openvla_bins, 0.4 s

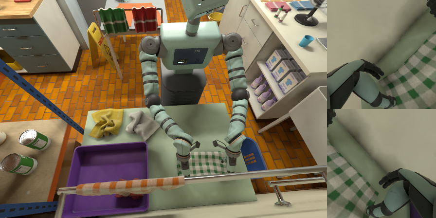R 107 322 763, -1 52 85, 8 85 -52, 55, tips 12 5 104, 18 72 105, 3 73 105. L 317 309 774, -1 52 86, -8 -85 52, 54, tips 12 -6 104, 18 -73 106, 3 -73 105. Base. Camera 1716, 1 -50 -86

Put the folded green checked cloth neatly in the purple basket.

127 127 138 129 128 128 174 128 128 128 128 128 128 128 128 128 131 130 136 129 128 128 173 128 128 128 128 128 128 128 128 128 128 128 128
